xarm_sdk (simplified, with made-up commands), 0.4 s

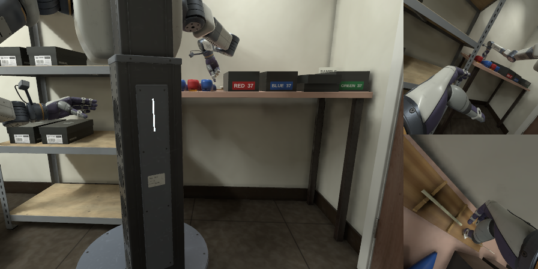R 561 -636 888, -43 -11 -90, 76 -59 -29, 4, tips 15 33 124, 16 61 125, 6 44 75, -10 40 66, -21 39 59. L 237 123 764, -30 -93 -23, -87 36 -34, 96, tips 15 12 123, 21 -106 124, 4 -106 125, -13 -107 122, -28 -104 102. Base. Camera -727 171 854, 85 -47 -21, -49 -87 0
right.set_servo_cartesian([560.8, -635.9, 887.5, -162.1, 19.8, 58.5])
right.set_gripper_position(34)
right.move_thumb(15.1, 33.3, 124.1)
right.move_index(15.6, 60.6, 125.4)
right.move_middle(6.2, 43.7, 74.6)
right.move_ring(-9.9, 40.2, 66.0)
right.move_little(-20.9, 39.0, 59.4)
left.set_servo_cartesian([237.3, 122.6, 764.4, -124.7, -65.7, -165.5])
left.set_gripper_position(850)
left.move_thumb(15.0, 12.0, 123.1)
left.move_index(21.1, -105.7, 124.2)
left.move_middle(4.0, -106.2, 125.3)
left.move_ring(-12.5, -106.9, 121.5)
left.move_little(-28.1, -104.4, 102.2)
base.move(0.0, 0.0, 0.0)

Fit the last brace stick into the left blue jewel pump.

right.set_servo_cartesian([560.8, -635.9, 874.2, -162.1, 19.8, 57.9])
right.set_gripper_position(33)
right.move_thumb(14.4, 32.3, 124.7)
right.move_index(15.1, 60.8, 125.5)
right.move_middle(6.1, 43.5, 74.6)
right.move_ring(-9.9, 40.4, 66.5)
right.move_little(-21.5, 39.7, 59.0)
